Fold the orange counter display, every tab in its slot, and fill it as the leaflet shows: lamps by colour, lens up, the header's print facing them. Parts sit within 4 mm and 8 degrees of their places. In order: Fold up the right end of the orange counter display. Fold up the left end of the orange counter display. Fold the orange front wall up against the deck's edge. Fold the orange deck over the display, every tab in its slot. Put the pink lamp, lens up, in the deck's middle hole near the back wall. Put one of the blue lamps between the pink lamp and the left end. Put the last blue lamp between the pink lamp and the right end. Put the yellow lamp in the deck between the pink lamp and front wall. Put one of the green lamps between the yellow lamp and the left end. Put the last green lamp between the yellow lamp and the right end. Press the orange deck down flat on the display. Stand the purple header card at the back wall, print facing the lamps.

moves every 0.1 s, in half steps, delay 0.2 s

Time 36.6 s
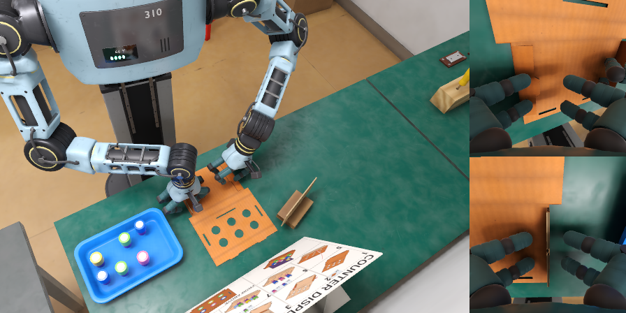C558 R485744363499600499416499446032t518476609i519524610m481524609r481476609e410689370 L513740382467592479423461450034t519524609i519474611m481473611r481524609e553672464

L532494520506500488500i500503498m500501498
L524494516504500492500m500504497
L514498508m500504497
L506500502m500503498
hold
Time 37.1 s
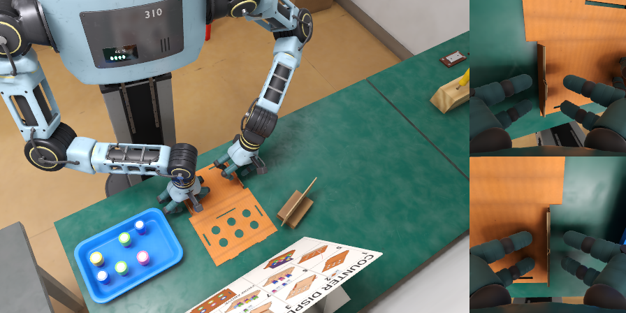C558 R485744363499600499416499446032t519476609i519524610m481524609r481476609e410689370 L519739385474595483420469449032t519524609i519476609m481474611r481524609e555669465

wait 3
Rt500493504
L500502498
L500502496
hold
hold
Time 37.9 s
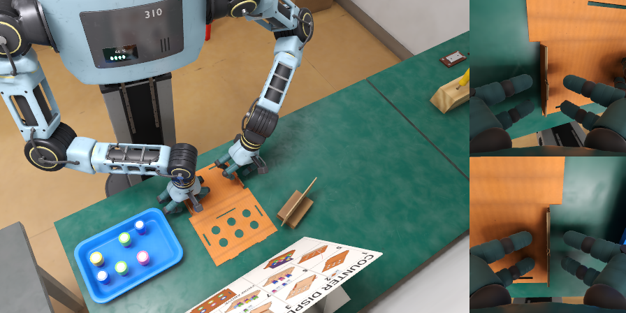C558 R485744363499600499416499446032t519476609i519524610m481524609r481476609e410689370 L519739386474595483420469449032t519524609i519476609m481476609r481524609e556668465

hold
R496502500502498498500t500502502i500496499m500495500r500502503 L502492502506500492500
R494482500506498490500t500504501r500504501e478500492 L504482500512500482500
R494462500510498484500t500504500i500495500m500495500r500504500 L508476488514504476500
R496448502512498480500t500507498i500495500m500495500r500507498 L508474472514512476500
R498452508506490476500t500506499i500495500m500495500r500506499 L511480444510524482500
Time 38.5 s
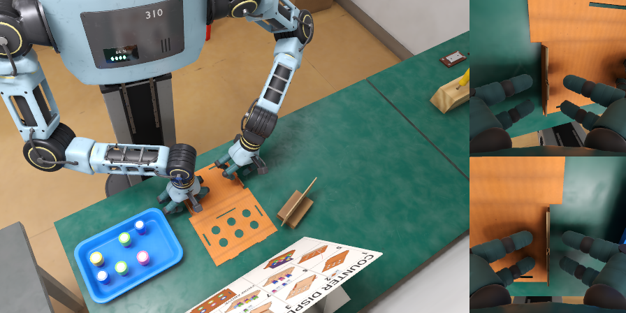C558 R485744363501600501416501446029t519477611i519522609m481521609r481477611e408689369 L520739386478596486419474448032t519524609i519476609m481476609r481524609e556670464

R502468514500482474500t500506499i500495500m500495500r500506499 L513488420504534490500
R506482520492474472500t500505500i500495500m500495500r500505500 L513496410502542496500
R510490524488470472500t500505500i500495500m500495500r500505500 L509498416500546498500e491524414
R510496526484468470500t500505500i500495500m500495500r500505500 L503498436500546500500
R510498528484468470500t500505500i500495500m500495500r500505500 L499498458498546500500
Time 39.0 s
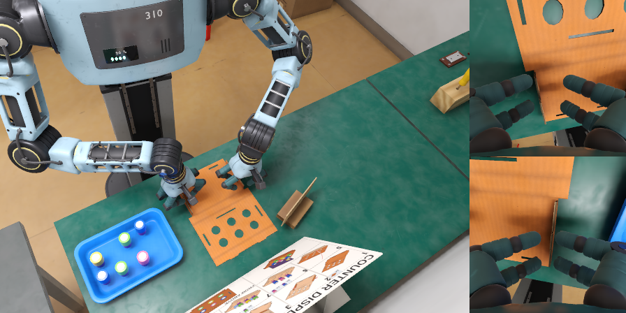C558 R486735364518598504422517439013t519486609i519515609m481514609r481485609e400689369 L523735374487599495409486462032t519524609i519476609m481476609r481524609e555676449

R510500528484468470500t500505500i500495500m500495500r500505500 L494498478498546500500
R512500528484468470500t500505500i500495500m500495500r500505500 L494498488498544498500
R510500528484468470500t500504500i500495500m500496500r500505500 L494500488498544498500
R510500526484468470500t500502499i500496498m500497498r500504498e462490494 L496500482500544500500
R510498526484468470500t500504497i500494496m500494496r500506496e464490492 L498498472500546500500
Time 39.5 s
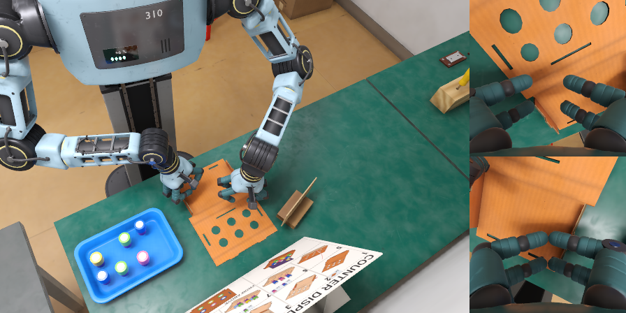C558 R489735370537593500443523421000t519494609i519508609m481507609r481492609e392688369 L523735365487599499401487494032t519524609i519476609m481476609r481524609e555678437

R512498526484468470500t500502498i500497498m500497498r500503498e468488490 L500498464500546500500
R512500526484468470500 L505498456500546500500
R510500526484468470500i500498498r500502498 L507498452498546500500
R510500526484466470500t500501499 L509498450498544500500
R510500526484466470500m500498498r500502498 L509498450498544498500
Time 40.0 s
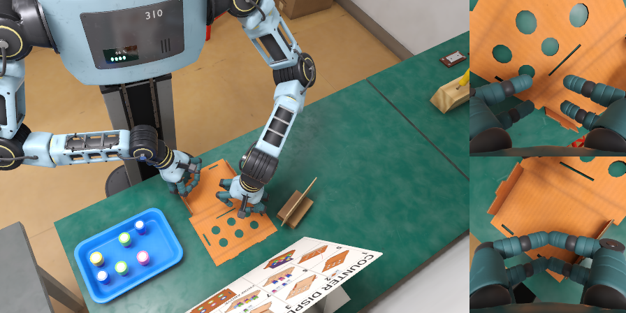C558 R492734375556583501468522408000t519495609i519507609m481506609r481494609e385686368 L523735359487599504405487527032t519524609i519476609m481476609r481524609e555677429

R512500524484468470500 L509498450498544498500
R512500524484468470500 L511498448500546498500
R512500524482468470500 L511498448500546500500e485490444
R510500526484468472500t500501499i500498499 L511498448500546500500
R510500524484470472500m500499499 L511498448498544500500
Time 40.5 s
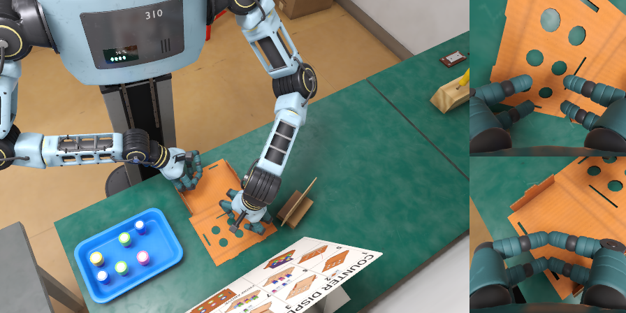C558 R495734380572569507495515401000t519494609i519507609m481506609r481493609e381684366 L525735348490599507419487557032t519524609i519476609m481476609r481524609e554675417

R510500522486472474500r500501499 L511498450498542498500
R508500516488476480500 L511498458498534498500
R506502514492482486500t500501499i500499498 L508498468498528500500
R504516508r500502498
R502532506 L502498492
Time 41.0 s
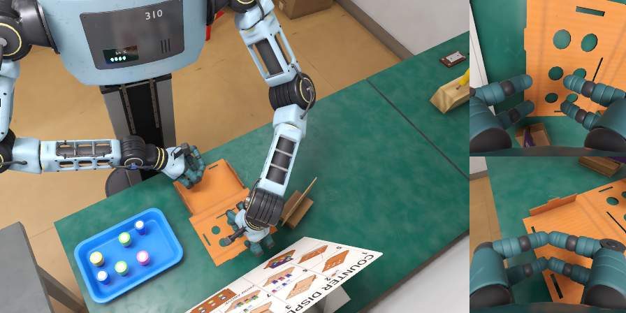C558 R498734385581556516518503402000t519494609i519507609m481506609r481493609e381682362 L528735337493599510440487579032t519524609i519476609m481476609r481524609e551672405

R500536504500498498500
R498532502
R498526500
R498524500r500501499
R496524500
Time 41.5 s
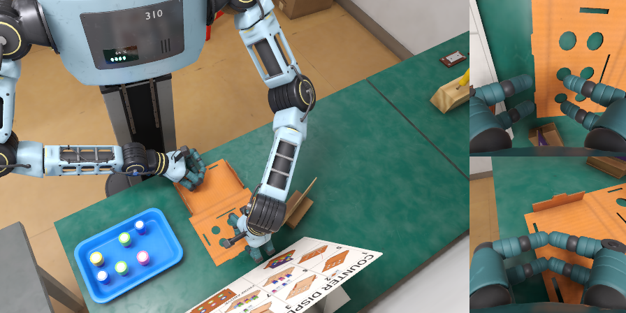C558 R498739386583553519522500403000t519494608i519508608m481506608r481493608e383682361 L529735335493599510446487583032t519524609i519476609m481476609r481524609e550671403

Ri500498499
hold
hold
hold
hold
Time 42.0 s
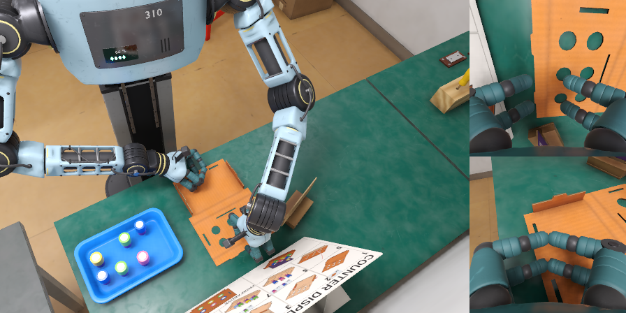C558 R499739386583553519523500403000t519494608i519507608m481506606r481493606e384682361 L529735335493599510446488583032t519524609i519476609m481476609r481524609e550671403

hold
L498498502
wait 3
L500514498502502500500
L498530496504502500500
L496540496504502502500
L496542496504502502500
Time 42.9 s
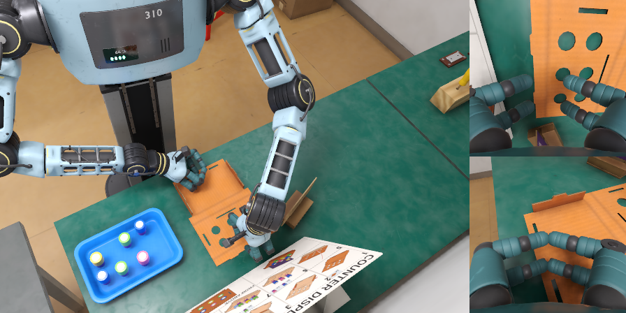C558 R499739386582553519523500403000t519494608i519507608m481506606r481493606e384683361 L529735335493599510446487583032t519524609i519476609m481476609r481524609e550671403

L498538498504502502500
L498532500
L496522506
L494510508
L492506512
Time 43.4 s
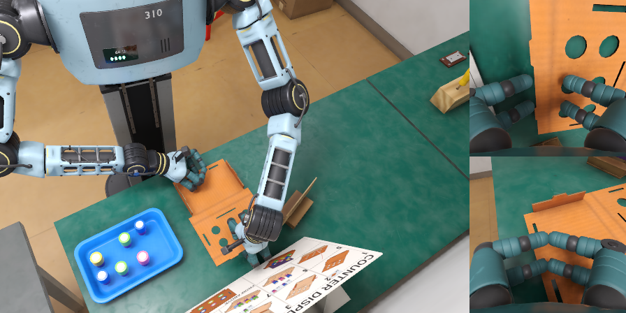C558 R499739386582553519523500403000t519494608i519507608m481506606r481493606e384683361 L528744334492599514447484583032t519524609i519476609m481476609r481524609e546672400

L492506514
L492504514i500499501
L492504516
Lm500500501
R494522500
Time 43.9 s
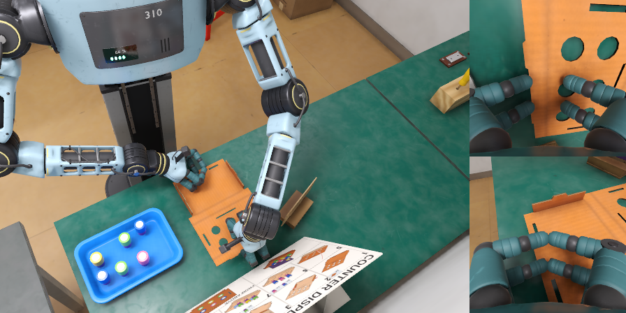C558 R499739386582553519523500403000t519494608i519507608m481506606r481493606e384683361 L527744335492599513447485584032t519524609i519476609m481476609r481524609e546672401

hold
hold
hold
L494504512500500500500i500502500m500502500
L494500512498500498500
L494494512496500498500e504508518
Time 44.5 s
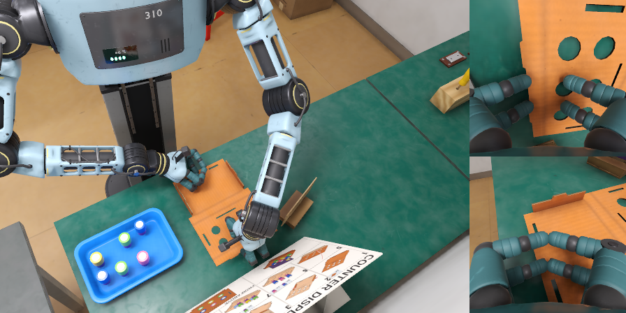C558 R499739386582553519523500403000t519494608i519507608m481506606r481493606e384683361 L527744336492599513447485584033t519524609i519475609m481475609r481524609e547672402

L494488512494500496500i500503499m500503499
L494478512490500494500i500504498m500505498
L494472512488500492500i500505497m500505497
L492466514484500490500i500506496m500506496
L490462516482500488500m500507495
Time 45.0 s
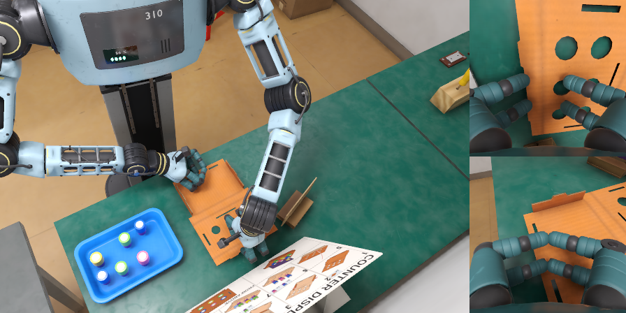C558 R499739386582553519522500403000t519494608i519507608m481506606r481493606e384683361 L526742337495600509447490584035t519524609i519473612m481473612r481524609e548673405

L488460518480500488500i500507495
L486460522480500488500i500507495m500507495
L486464524482502488500i500507495m500508495
L486470524484502490500i500507495m500508495
L484476524486500492500i500507495
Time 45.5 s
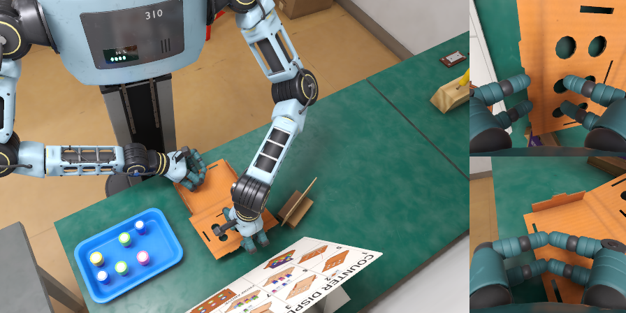C558 R499739386582553519523500403000t519494608i519507608m481506606r481493606e384683361 L526734338504600495447506584034t519524609i519474610m481474610r481524609e553673411

L484482524488500492500i500508495m500508495
L486486524490500492500
L486488522490500494500i500508495m500508495
Rm500499502 L486492522492500494500
L486494522492500494500i500508495m500508495
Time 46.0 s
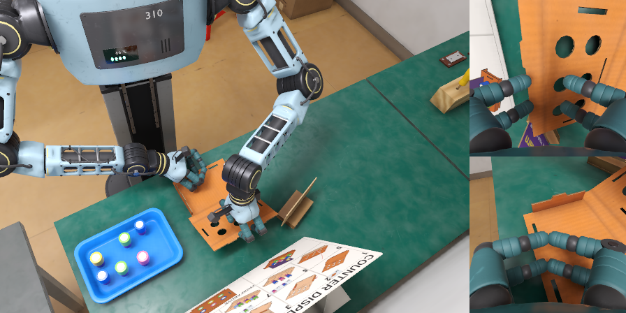C558 R499739386582553519522501403000t519494608i519507608m481506606r481493606e384683361 L524727340511598483448520583033t519524609i519475609m481475609r481524609e556672416

L486496522494500496500
L486496520494502496500
L488498520496502496500
Lm500508496
L494510510502500500500
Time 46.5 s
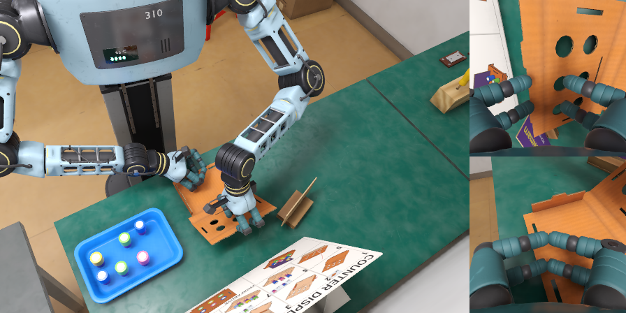C558 R499739386582553519522501403000t519494608i519507608m481506606r481493606e384683361 L523724342515596477449528581032t519524609i519476608m481476608r481524609e558672418

L498518502508500504500
Rr500503502 L504528494516500510500i500507497e488508488
L506534488522500512500m500507497
L510540484524500514500
L510542482524502514500
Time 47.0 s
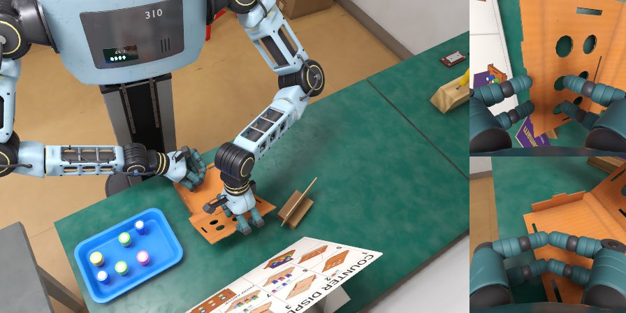C558 R499739386582553519522500403000t519494608i519507608m481506606r481493606e384683361 L523725342514597478449526582032t519524609i519476608m481476608r481524609e557672418

L512536482520502514500i500507498m500507498
L512526480518500512500m500507498
L510516482518500510500
L510506482520500512500m500504499
Rr500502501 L510502484522500512500i500502500m500502500
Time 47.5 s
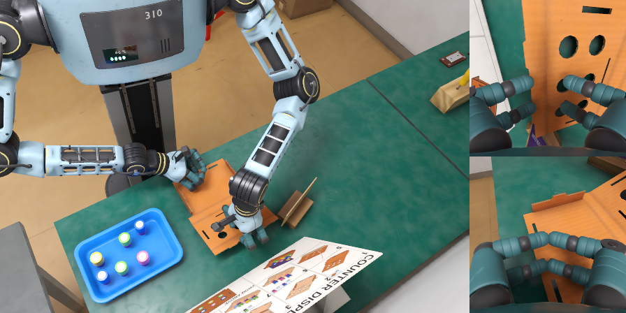C558 R499739386582553519522500403000t519494608i519507608m481506606r481493606e383683361 L526732337504600494447507585029t519524609i519478608m481479608r481524609e554673411

Rm500498501 L512500482520500512500i500496502m500496502
L508500488514500510500i500494502m500494502
Li500494502
hold
hold
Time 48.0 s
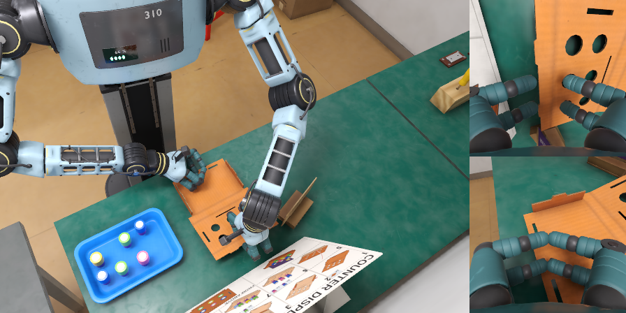C558 R499739386582553519522500403000t519494608i519507608m481506606r481493606e384683361 L528733334496600508447491584028t519524609i519480608m481480608r481524609e550671403

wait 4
L500502500
hold
hold
hold
L500516502508500504500
L500534504518500510500
L500546504524498514500
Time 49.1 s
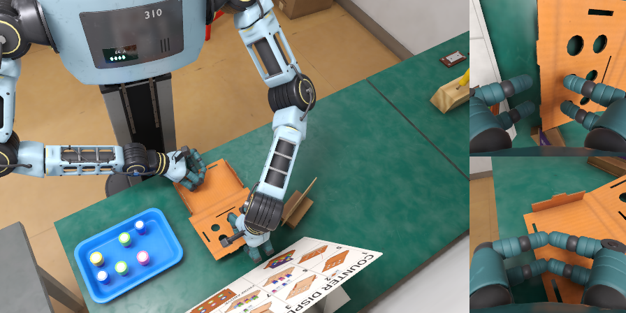C558 R499739386582553519522500403000t519494608i519507608m481506606r481493606e384683361 L528734334494599509447489584032t519524609i519476609m481477609r481524609e550670403

L498548504524498514500
L496534508
L492518512
L492506516
L492504516496500498500
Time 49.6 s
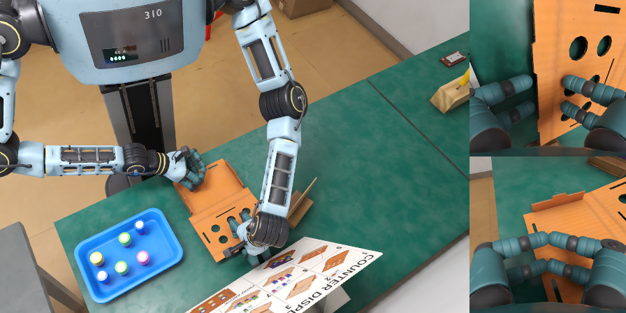C558 R499739386582553519522500403000t519494608i519507608m481506606r481493606e384683361 L527742335486596523448473581032t519524609i519476609m481477609r481524609e544670396

L494506512484500492500
L498510506474500484500e519522548
L498514504466500480500
L500516504464500478500r500501501
L498516504464500478500r500502502
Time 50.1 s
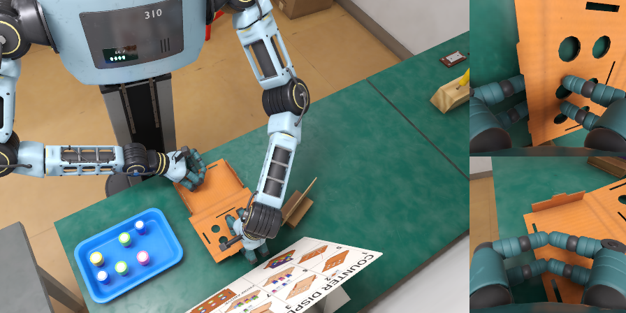C558 R499739386582553519522500403000t519494608i519507608m481506606r481493606e384683361 L526743337491599514447483583033t519523608i519474610m481474610r481523608e547672401

L498516506466500478500t500502502i500504497m500504497
L496512508470500480500i500505496m500505496r500503503
L494508510474500482500t500503503i500506495m500506495
L492504514480500486500t499504504i500507495r500505504
L490502518486500490500t499505504i500507494m500507494r500506504
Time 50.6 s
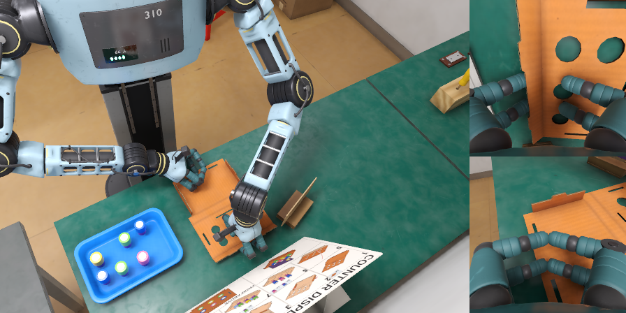C558 R499739386582553519523500403000t519494608i519507608m481506606r481493606e384683361 L527744337504600492446509584033t519521607i519472612m481472612r481521607e551675411

L488502522494500494500t500507504i500507494m500507494r500507505
L486502526502500498500t501509505i500507494m500507494r500508505
L484504528510502504500t501509505i500507494m500507494r500509505
L482504528518502510500t500508504i500507494m500507494
L484506526522500512500t500507503i500507494m500507494r500507503
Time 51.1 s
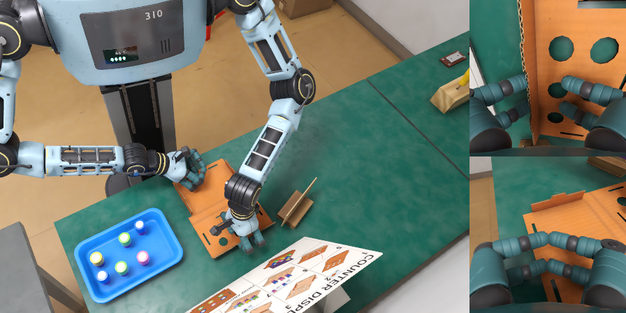C558 R499739386582553519522501403000t519494608i519507608m481505606r481492606e383683361 L525743339508599487447515583032t518523609i519474610m481474610r481523609e552675414

L484508526524500514500m500507494
L486510524522500512500i500507495r500503501
L486512522520500510500t500501500r500500499
Rm500500502r500502502 L488516520518500510500t500497498r500497498
L490518516516500510500t500496497m500506497r500497498
